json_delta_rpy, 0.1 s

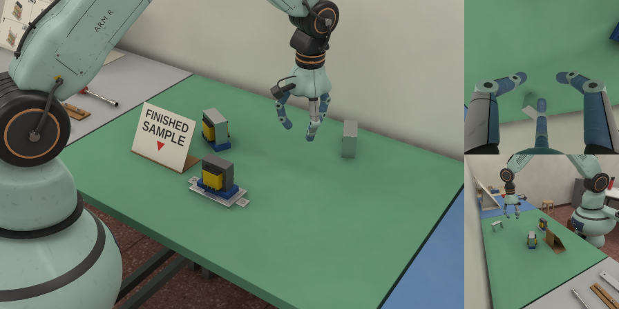R 521 -120 109, 0 2 -100, 57 82 1, 56, tips 0 -36 146, 31 18 146, -31 18 146. Base. Camera -324 -771 757, 57 60 -56, 71 -70 -2

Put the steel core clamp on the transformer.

{"arm": {"position": {"x": 17.6, "y": -5.6, "z": -1.5}, "rotation": {"roll": -0.2, "pitch": 0.0, "yaw": -3.7}}}
